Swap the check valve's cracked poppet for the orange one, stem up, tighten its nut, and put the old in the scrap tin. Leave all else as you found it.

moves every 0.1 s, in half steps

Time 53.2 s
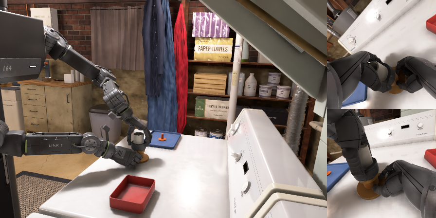C513 R480598459535562570590498456011t518522603i516555603m505537562r492534554l482533549e376560410 L482584464501600499400501500056t510495604i518426605m503425605r489431602l477432592e431531535

L503506505503554501500t500503500i500497500m500497500r500497500l500496500
L502506503503594501500t501505500i500495500m500496500r500491500l500491498
L502506503501622502500t502504500i500497500m500497500r500491500l500491498e512438561
L502506503501634502500t502502500
L503504505498632501500l500497499
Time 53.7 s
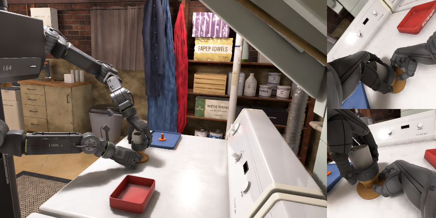C513 R480598459535563570590498456011t518523603i516555603m505537562r492534554l482533549e376560410 L482584464500600501413499548065t512500605i518422606m503421605r489422602l477422590e433522543

L506502506497624499500
L510500505497618499500
L512500504497616499500i500499500
L510500501498622501500
L506500498497632502500
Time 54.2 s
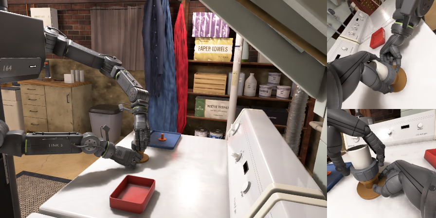C513 R480598459535563569590498456011t518523603i516555603m505537562r492534554l482533549e376560410 L482584465501600503487497599066t512500604i518421606m503421605r489421602l477420590e439514541

L502500496495630503500t500495500i500504500m500505500r500505500l500504502
L502502496495612503500e527504405
L502502496497578502500t500495500i500504500m500505500r500505500l500504501
L502502499499538503500t500495500i500504500m500505500r500504500l500504501
L503504501501492502500t499500500i500504500
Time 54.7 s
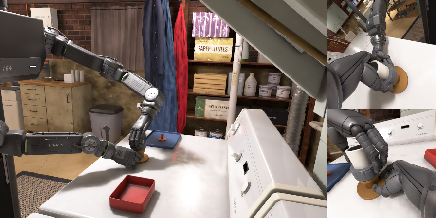C513 R480598459535563570590498456011t518522603i516555603m505537562r492534554l482533549e376560410 L482584465501600500553500585057t514496604i518426606m503427605r489427602l477426592e443517526

L503504501501448502500t499495500i500501500m500501500r500504500l500504500
L503504501500410500500t500480499i499507500m500503500e479490587
L504504502500380500500t503466494i499514499m500507499
L503504501500370500500t505462491i499518498m500510498
L502504499497372499500t504465492i499520498m501512498r500501500
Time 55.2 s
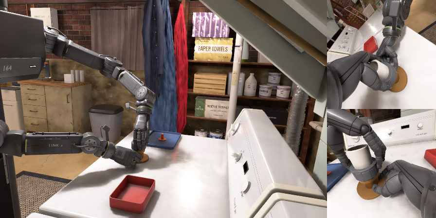C513 R480598459535563569590498456011t518523603i516555603m505537562r492534554l482533549e376560409 L482584465501600503498497600052t513492605i518427605m503427605r489431602l477430592e439514539

L500504496496382500500t503471494i499517498m501512498r500503500l500502500e483484548
L498504494494382499500t502479497i499513499m501508499
L500504496496376500500t502486499i499509500m501506500
L504504495496364498500t504490500i499507500m501505500
L505502497498356497500t506493500i499505500m501504500
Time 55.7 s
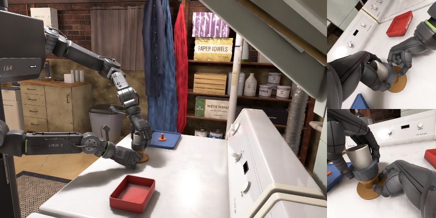C513 R480598459535563570590498456011t518522603i516555603m505537562r492534554l482533549e376560409 L482584465499600501424498564053t510493604i518426605m503426606r489433602l477431592e435518545

L506502498500364496500t503496500i500503500m500502500e488564444
L506502498500386496500t499499500i501500500m499500500r500499500
L504502500501424497500t498500500i500499500m500499500l500499500
L504504500502464499500t499501500i500498500m500498500r500498500l500498500
L504506502503512501500t501501500i499497500m500498500r500497500l500497500
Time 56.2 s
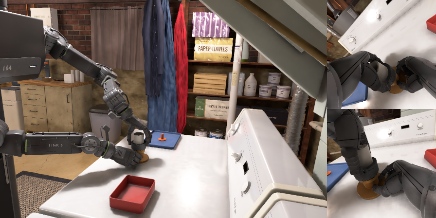C513 R480598459535562570590498456011t518522603i516555603m505537562r492534554l482533549e376559410 L482583464501600499400501500057t509495604i518425605m502425606r489431602l477431592e433528535

L504506502503554501500t501503500i500497500m500497500r500496500l500496500
L502506503503594501500t502508500i500495500m500494500r500490500l500491498e505454556
L502506503501622502500t502506500i500497500m501497500
L502506503499634503500t502503500i500499500m501499500l500495499
L503504505498630501500t502499500i500501500r501499500
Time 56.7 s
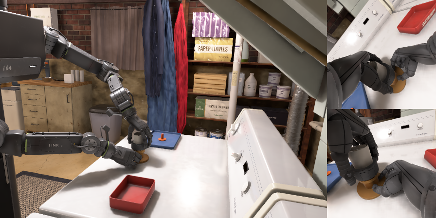C513 R480598459535563570590498456011t518523603i516555603m505537562r492534554l482533549e376560410 L481584464500600502418499557068t511501604i518420605m503420606r489421602l477421590e434520543

L506500506496622500500t501499500
L510500505497612499500
L512498504497608499500
L510500501498610501500
L506500498497624502500
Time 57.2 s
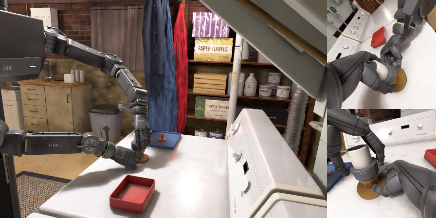C513 R480598459535563570590498456011t518523603i516555603m505537562r492534554l482533549e376560410 L482584465501600502476498597067t512500605i518421605m503421606r490421602l477420590e439512541

L503502498497630502500t500496500i500504500m500503500r500503500l500503501
L502502496495618503500t500495500i500505500m500504500r500504500l500504502e526510406
L502500496497592502500m500504500r500504500
L503500498498556501500t500495500i500505500m500505500r500504500l500504501
Lt500501500m500505500r500504500
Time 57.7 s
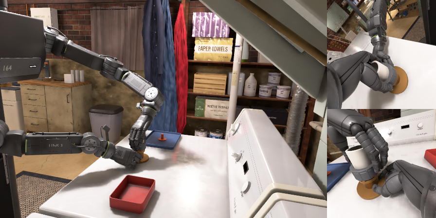C513 R480598459535563570590498456011t518522603i516555603m505537562r492534554l482533549e376560410 L482584465501600500551500586059t513497605i518426605m503425606r490425602l477425592e443515526

Lt500497500i500501500m500500499r500505500l500503500
L503504501501502502500t500485499i500506500m500502499l500500499
Lt501470496i500513499m500505499l499499499
Lt502462492i499519498m500508499l499498498
Lt502467494i499517498
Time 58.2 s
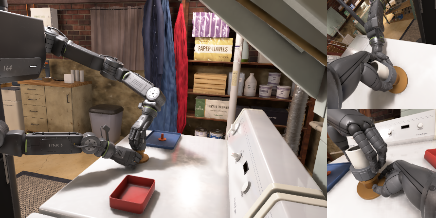C513 R480598459535563569590498456011t518522603i516555603m505537562r492534554l482533549e376560409 L482583465500600500557500582052t513493604i518429605m503428605r490431602l477431593e444515524

L503506498500496500500t501471495i499516498m500508499r500503500l500502498
L503506498500490500500t501476497i500513499
L504506500500466500500t500480498i500511499m501505500
L503506501500436500500t500484499i499508500m501504500
L503506501500400500500t500487499i499507500e479486591
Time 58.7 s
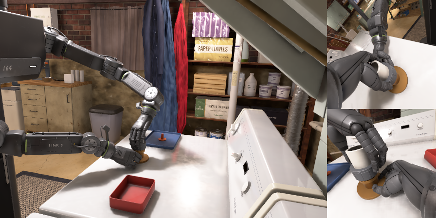C513 R480598459535563570590498456011t518522603i516555603m505537562r492534554l482533549e376560410 L482583465501600500544499590053t513494605i518429605m504428605r490433602l477433591e443515529

L503508501500374500500i499508500
L503506501500368500500t501483498i499510499
L503506501497376499500t501481498i499512499m499506499
L502506499496386500500r500503499
L501508497496384500500t501484499i499511500
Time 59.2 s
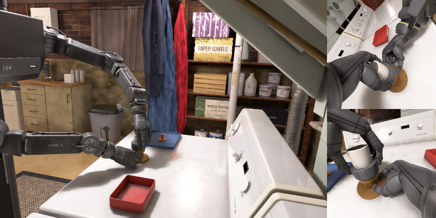C513 R480598459536562570590498456011t518523603i516555603m505537562r492534554l482533549e376559410 L482583465501600502463498593053t513493604i518428605m503427605r490433602l477433591e440509543

L502506499496376500500t501486499i499509500m500506500
L504506500496364498500i499510499r500502500
L507504500497354495500t504488500i500510500m501505500
L507504500498366494500t502495500i500505500m500503500r500501500
L506504501500388496500t499500500i500500501m499500500r500499500
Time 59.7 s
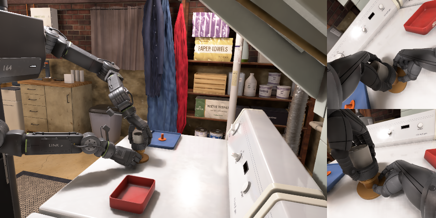C513 R480598459535563570590498456011t518522603i516555603m505537562r492534554l482533549e376559409 L482583465499600500404499528054t512494605i518428605m503427605r489433602l477433591e435522540

L503506501501430497500t499501500i500499500m500499500l500499500
L503506501500468500500t499501500i500498500m500498500r500498500l500498500
L504506502500516500500t500502500i500498500m500498500r500497500l500497500e505488511
L504506502500558500500t500503500i499496500m500496500r500496500l500496500
L504506502500598500500t501505500i499496500m500495500r500490500l500491499
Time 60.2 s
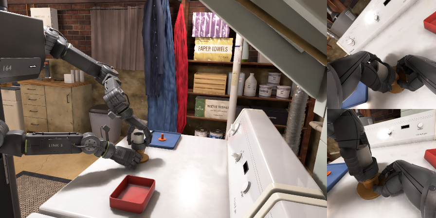C513 R480598459535563570590498456011t518522603i516555603m505537562r492534554l482533549e376560410 L482584464500600500401500510060t511496604i518424606m503424605r489430602l477430591e435525537

L502504503501624502500m500498500l500490498e510434557
L502504503500632500500t501502500i500499500
L502502503498626501500t501501500m501501500r501498500l500498499
L505500504497614499500t501500500m501500500l500499500
L509500504497606499500
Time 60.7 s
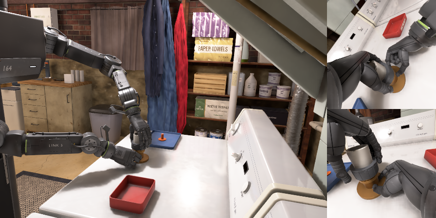C513 R480598459535563569590498456011t518522603i516555603m505537562r492534554l482533549e376560409 L481584465499600502442498582066t512500604i517421606m503421605r490421602l477420590e438512544

L512500504497600499500
L512500500497602499500
L509500499497614502500
L503500498497628502500t500498500i500501500m500502500r500502500l500502501
L502500499497622502500t500495500i500504500m500505500r500505500l500504502e523518410
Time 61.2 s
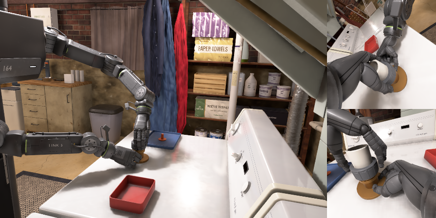C513 R480598459535563569590498456011t518522603i516555603m505537562r492534554l482533549e376560409 L482584465501600502504498600066t512500604i517421606m504421605r490421602l477420590e441513536

L501502497497600502500t500495500l500504502
L503502498498560501500t500495500i500504500m500505500r500505500l500504501
L504504500500520500500t500499500i500504500m500504500r500504500l500504501
L506504501500474500500t499500500
L506504501502434499500t499496500i501500500m500501500r500504500l499502499e487488565
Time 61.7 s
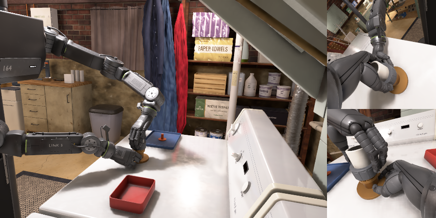C513 R480598459535563570590498456011t518522603i516555603m505537562r492534554l482533549e376560409 L482583465501600500551500586056t514497604i517428606m504428605r490428602l478429593e443515527

L504504502502398499500t500482499i500506500m500503499
L504504502502376499500t502468496i500514499m500508499e484460591
L501504502497374499500t504463492i499519498m500511498
L500504500496384500500t504468494i499518498m500511498
L498504497494396502500t504472494i499517498m500512498r500503500l500502500e489486535
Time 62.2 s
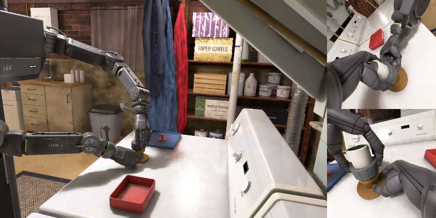C513 R480598459535563569590498456011t518523603i516555603m505537562r492534554l482533549e376560409 L482584465501600503484497599052t512492605i518427606m504428605r490431602l477430591e441508541

L497504495494392502500t504477496i499514499m500510499e471538530
L500504496497376499500t505482497i499511499m500508499
L503502498498360497500t507487499i500508500m501506500r500502500
L506502498497350495500t507491500i500506500m501505500r500501500e478580464
L505502497497364495500t502496500i500503500m500503500
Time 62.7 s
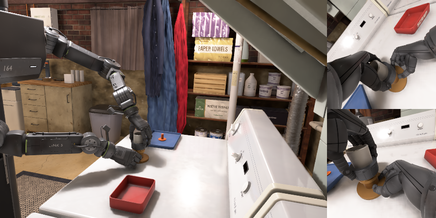C513 R480598459535563570590498456011t518522603i516554603m505537562r492534554l482533549e376560409 L482584465498600502417498556053t511492604i517426605m503427605r490433602l477432591e435519543

L505502497498388494500t498500500i500501500m499500500r500499500e501540442
L503502498500430496500t497500500i500499500m500499500r500498500l500499500
L504502500501470497500t499501500i500499500m500498500r500497500l500497500
L503504501502516499500t500501500i500498500m500498500r500497500l500496500
L503506501502558499500t501503500i500496500m500496500r500496500l500495500
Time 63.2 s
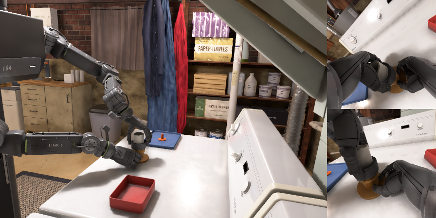C513 R480598459535562570590498456011t518522603i516555603m505537562r492534554l482533549e376559410 L482583464500600500400501502057t509495604i517425605m502425605r490430602l477429591e435524536

L503506501501596502500t502508500i500494500m500495500r500490500l500491498
L502506503501624502500t503506500i500497500m501497500e509436556
L502504503499632503500t503503500i501500500l500496499
L505502504498624501500i500501500l500499500
L508500505496612500500t501499500i500501500
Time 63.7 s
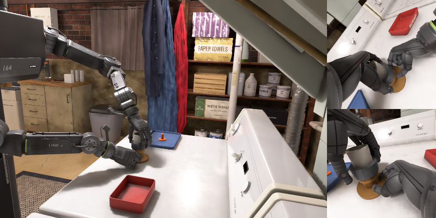C513 R480598459535563569590498456011t518522603i516555603m505537562r492534554l482533549e376560409 L481584464499600502430498571067t512501604i518421605m503421605r490421602l476420590e437514544

L509498504497602499500
L512498504497598499500
L510500501497596499500
L507500500497608502500
L503502498497626502500t500498500i500501500m500501500l500501500
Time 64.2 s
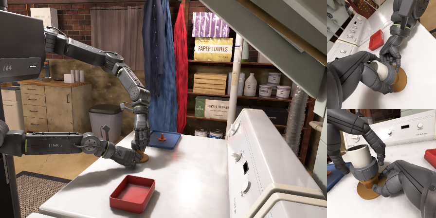C513 R480598459535563569590498456011t518522603i516555603m505537562r492534554l482533549e376560409 L482584465501600502492498600066t512500604i518421605m503421605r490421602l477420590e441510540

L503502498497624502500t500494500i500505500m500505500r500504500l500504502e520522412
L503502498497606502500l500503501
L503502498497572502500t500494500i500505500m500505500r500504500l500505501
Lt500498500i500501500m500501500r500505500l500505501
L503504501500516500500t500488500i500505500m500502500r500506500
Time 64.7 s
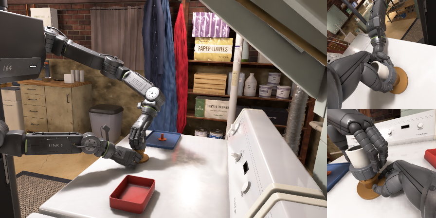C513 R480598459535563570590498456011t518522603i516555603m505537562r492534554l482533549e376560410 L482583465500600499555501584057t513496604i517427605m503426605r490426602l477427592e444514525

Lt501473497i500512500m500505499l500502500
Lt502460491i500519498m500509498
Lt502463492i500517498m500508499
Lt501467493i499517498m500509499r500503500l500502500
L503504498502494499500t501472495i499514499m500508499
L503504498502480499500t500477497i499511499m500506500
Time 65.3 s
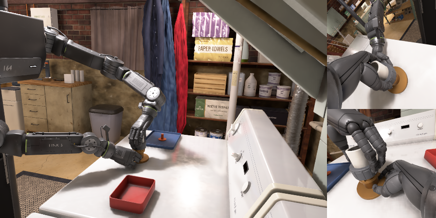C513 R480598459535563569590498456011t518522603i516555603m505537562r492534554l482533549e376560409 L482583465500600499557501582052t514493605i518429606m503428605r490432602l477430592e444514525

L503504498502450499500t500483498i499508499m501504499
L503506498502420499500t500488499i499505500m501503500e484482579
L504506500502390499500t499490500i499504500m500502500
L504504500500374500500i499505500
L504504500497378499500t499486499i499508500m500503500
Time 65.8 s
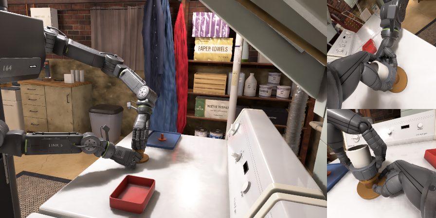C513 R480598459535563569590498456011t518523603i516555603m505537562r492534554l482533549e376560410 L482583465501600502505498600054t514494605i518427605m503427605r490433602l477431592e442511537

L502504499496390500500t500480497i499512499m500506499
L501504497496400500500t501471495i499517499m500509499e489492531
L500506496497394502500t501473495e470542528
L505504497497378499500t502478497i499514499m501508499r500504499
L509504499498360497500t505481498i499511499m501507499r500504499
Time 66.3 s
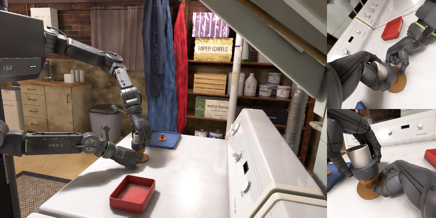C513 R480598459535563570590498456011t518522603i516555603m505537562r492534554l482533549e376560409 L481583465499600501442498581052t510492604i518428605m502426605r489432602l477431592e438512544

L510502501498352497500t505485499i499509500m501506500r501503500e483576461
L507502500498366497500t501493500i500504500m500503500r500501500e496554446
L507502500500392496500t498500500i500500501m500499500r500498500
L506504501501434497500t497500500i500499500l500499500
L504504502502472499500t499501500i500498500m500498500r500497500l500497500
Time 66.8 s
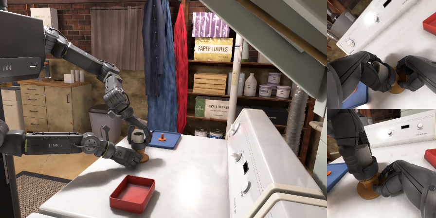C513 R480598459535563570590498456011t518522603i516555603m505537562r492534554l482533549e376559410 L482583464501600499400501503056t510495605i518426606m503426605r489432602l477430592e436523536

L502506503503520501500t500501500i500498500m500497500r500497500
L504506502503562501500t501504500i500496500m500495500r500494500l500495500
L504506502501600502500t502505500r500491500l500494499e504452554
L502506503502626503500t502504500m500498500l501495499
L502504503499628503500t502502500l500496498
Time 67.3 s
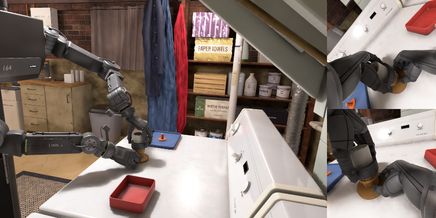C513 R480598459535563570590498456011t518522603i516555603m505537562r492534554l482533549e376560410 L482583464500600501406500534065t511499605i518422606m503421605r489423602l476423591e436518542

L502504503498620501500e526416519
L505502504497608502500
L510500505497600499500
L514500503497594499500
L513500501497592499500e499530479
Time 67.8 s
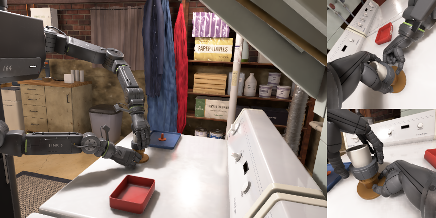C513 R480598459535563570590498456011t518522603i516555603m505537562r492534554l482533549e376560410 L482583465500600502466499594066t512500605i518422606m503421605r489421602l477423591e441505542

L507502500498604501500
L503502501498622501500r500501500l499500500
L503502501497624502500t501496500i500504500m501505500r500505500l500504501
L502502499497608502500l500504501
L503502498497572502500t500496500i500504500m500505500r500505500l500502500
